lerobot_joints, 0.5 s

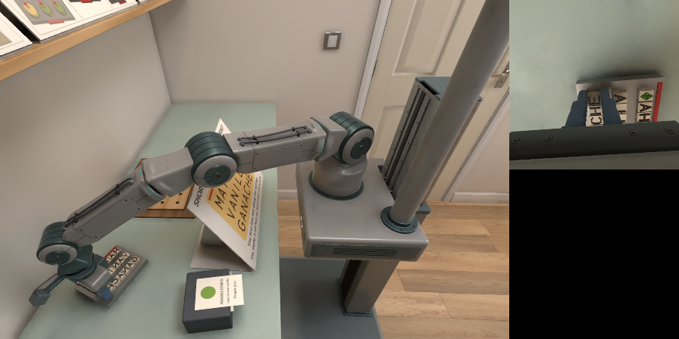R joints -29 76 -8 40 9 65 135, 695 319 33, 1 0 -100, 93 -36 1, 19. Torso joints 616. Base. Camera 265 620 710, 6 -77 -64, -100 -5 -3
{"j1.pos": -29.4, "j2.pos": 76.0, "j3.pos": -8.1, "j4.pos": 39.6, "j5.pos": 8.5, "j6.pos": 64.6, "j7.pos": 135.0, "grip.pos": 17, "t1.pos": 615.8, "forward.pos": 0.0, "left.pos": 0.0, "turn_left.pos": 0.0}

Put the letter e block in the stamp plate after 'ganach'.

{"j1.pos": -29.4, "j2.pos": 76.0, "j3.pos": -8.1, "j4.pos": 39.6, "j5.pos": 8.5, "j6.pos": 64.5, "j7.pos": 135.0, "grip.pos": 31, "t1.pos": 615.8, "forward.pos": 0.2, "left.pos": 0.0, "turn_left.pos": 0.0}
